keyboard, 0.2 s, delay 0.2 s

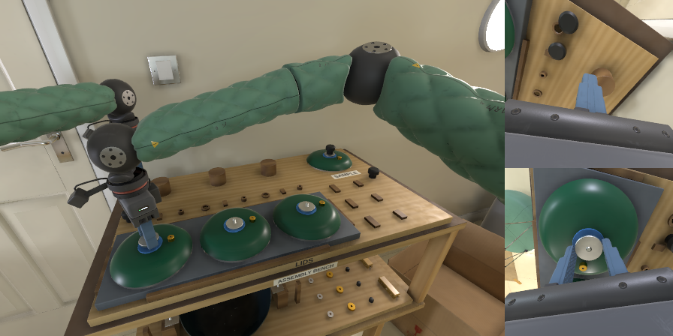R -245 359 375, 0 100 0, -66 0 75, 41. L -344 311 595, 0 100 0, -52 0 86, 0. Base. Camera 455, -2 47 88, 100 4 0

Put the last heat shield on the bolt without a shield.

R> f5 s1 x5
